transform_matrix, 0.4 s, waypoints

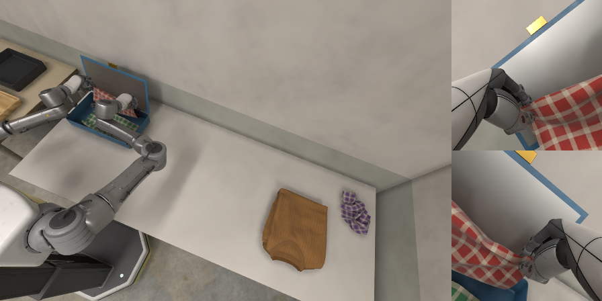R 733 58 963, 27 0 -96, 96 0 27, 0, tips 18 47 132, 25 61 135, 6 60 134, -11 57 131. L 750 311 975, 57 -1 -82, -82 0 -57, 0, tips 18 -46 132, 25 -62 136, 7 -62 135, -11 -56 131. Base. Camera 140 -601 1982, 48 6 -87, 35 -93 14
right matrix: 0.001 0.962 0.272 0.733 1.000 -0.002 0.003 0.058 0.003 0.272 -0.962 0.963; gripper: 0.000; thumb: 0.018 0.047 0.132; index: 0.025 0.061 0.135; middle: 0.006 0.060 0.134; ring: -0.011 0.057 0.131
left matrix: -0.008 -0.823 0.567 0.750 -1.000 0.005 -0.008 0.311 0.003 -0.567 -0.823 0.975; gripper: 0.000; thumb: 0.018 -0.046 0.132; index: 0.025 -0.062 0.136; middle: 0.007 -0.062 0.135; ring: -0.011 -0.056 0.131
base: 0.000 0.000 0.000

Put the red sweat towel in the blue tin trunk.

right matrix: 0.001 0.962 0.275 0.727 1.000 -0.002 0.001 0.058 0.001 0.275 -0.962 0.944; thumb: 0.019 0.063 0.125; index: 0.023 0.048 0.130; middle: 0.006 0.056 0.132
left matrix: -0.008 -0.827 0.562 0.742 -1.000 0.004 -0.008 0.311 0.005 -0.562 -0.827 0.958; thumb: 0.019 -0.062 0.125; index: 0.023 -0.048 0.130; middle: 0.006 -0.055 0.132
